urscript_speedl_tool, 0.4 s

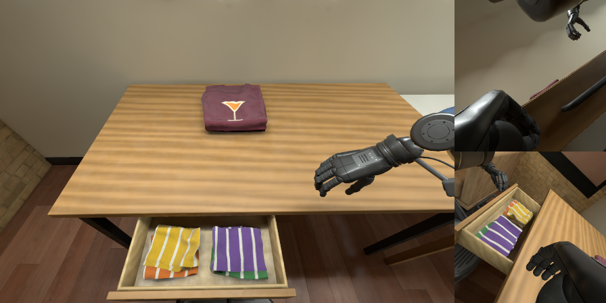R 284 432 239, 0 100 0, -100 0 0, 54, tips 15 12 125, 21 81 125, 4 81 126, -12 81 122, -28 83 109. L -215 658 -15, 33 54 77, -22 84 -49, 0, tips 14 -42 124, 21 -52 126, 4 -50 125, -12 -51 122, -28 -53 109. Base. Head 0 46. Camera 1375, 0 76 66, 100 0 0

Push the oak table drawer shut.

speedl(in_tool([0.000, 0.000, 0.000, 0.00, 0.00, 0.00]), a=5) # right
rq_move(111) # right
set_thumb([0.000, 0.000, 0.000]) # right
set_index([0.000, 0.000, 0.000]) # right
set_middle([0.000, 0.000, 0.000]) # right
set_ring([0.000, 0.000, 0.000]) # right
set_little([0.000, 0.000, 0.000]) # right
speedl(in_tool([-0.008, -0.009, 0.013, 0.01, 0.00, -0.01]), a=5) # left
rq_move(255) # left
set_thumb([0.000, 0.000, 0.000]) # left
set_index([0.000, 0.000, 0.000]) # left
set_middle([0.000, 0.000, 0.000]) # left
set_ring([0.000, 0.000, 0.000]) # left
set_little([0.000, 0.000, 0.000]) # left
set_base([0.000, 0.000, 0.000])
set_head([0.00, 0.00])
